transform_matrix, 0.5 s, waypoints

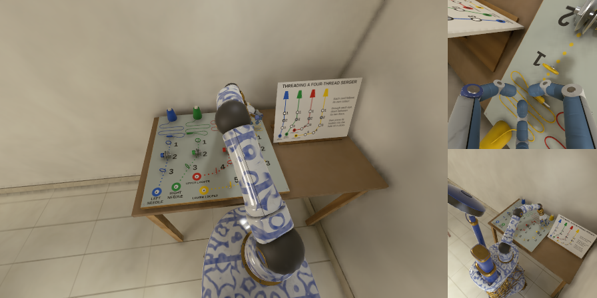R 644 -97 819, 0 -53 -85, 0 85 -53, 22, tips 0 -19 132, 17 9 133, -17 9 133. Base. Head -7 51. Camera 15 142 1429, 62 -7 -78, -11 -99 0
matrix: -1.000 -0.001 0.001 0.644 -0.001 0.849 -0.529 -0.097 0.000 -0.529 -0.849 0.819; gripper: 0.022; thumb: 0.000 -0.019 0.132; index: 0.017 0.009 0.133; middle: -0.017 0.009 0.133
base: 0.000 0.000 0.000
head: -0.115 0.897

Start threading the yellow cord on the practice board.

matrix: -1.000 0.013 -0.003 0.648 0.013 0.851 -0.525 -0.090 -0.004 -0.525 -0.851 0.784; thumb: 0.000 -0.020 0.132
